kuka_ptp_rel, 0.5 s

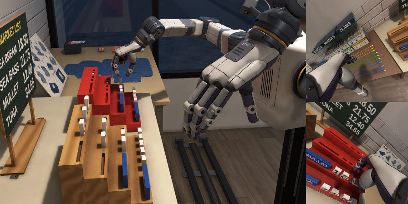R joints 87 98 -78 122 -113 61 -137, 470 -458 167, 14 -1 -99, 97 -21 14, 22, tips 15 28 124, 24 65 125, 6 65 125, -10 41 62, -22 40 56. L joints 122 72 -83 93 -91 93 -159, 511 433 365, 0 0 -100, -100 0 0, 96, tips 15 12 123, 21 -106 124, 4 -106 125, -13 -107 122, -28 -104 102. Torso joints 646. Camera 778 891 620, -28 -88 -39, -95 31 -1

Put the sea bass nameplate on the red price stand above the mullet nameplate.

R: PTP_REL {A1 -1.19, A2 -19.46, A3 -1.32, A4 11.23, A5 -14.81, A6 16.27, A7 27.22}
R: GRIP(22.2)
R: SET_ring({ring_x 0.1, ring_y -0.8, ring_z 3.1})
R: SET_little({little_x 0.3, little_y -0.2, little_z 1.4})
L: PTP_REL {A1 -0.23, A2 0.31, A3 -0.09, A4 0.37, A5 -0.04, A6 -0.31, A7 0.07}
SET_torso({t1 2.7})
